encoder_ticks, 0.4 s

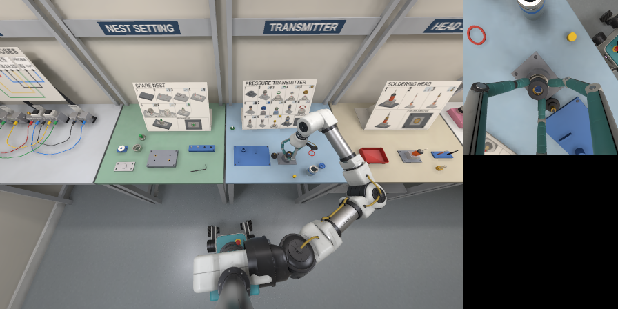R joints 77 69 -56 95 -96 106 100, 516 -386 920, 0 0 -100, -23 97 0, 37, tips 0 -30 200, 21 10 199, -17 12 199. Torso joints 270. Base. Camera 132 -18 1774, 44 -5 -90, -11 -99 -1
2922,2829,1407,3132,958,3255,3191,37,0,-30,200,21,10,199,-17,12,199,270,0,0,2048

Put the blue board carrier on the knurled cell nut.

2949,2827,1419,3114,963,3290,3177,35,0,-27,200,21,10,199,-17,12,199,270,0,0,2048
